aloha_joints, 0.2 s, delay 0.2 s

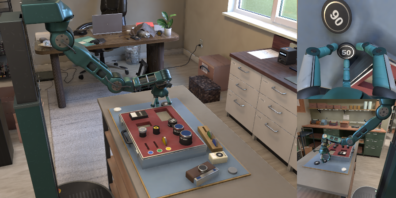R joints 4 36 62 41 -98 94, 574 34 25, -1 0 -100, -3 -100 0, 55, tips 0 -35 153, 31 18 152, -31 18 153. Torso joints 673. Base. Camera 15 -1437 885, 28 85 -45, 95 -32 -1
[0.074, 0.637, 1.077, 0.708, -1.715, 1.632, 0.37, 0.000, -0.035, 0.153, 0.031, 0.018, 0.152, -0.031, 0.018, 0.153, 0.673, 0.000, 0.000, 0.000]

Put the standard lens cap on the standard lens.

[0.074, 0.636, 1.075, 0.709, -1.713, 1.630, 0.22, 0.000, -0.026, 0.151, 0.022, 0.013, 0.150, -0.022, 0.012, 0.150, 0.672, 0.000, 0.000, 0.000]
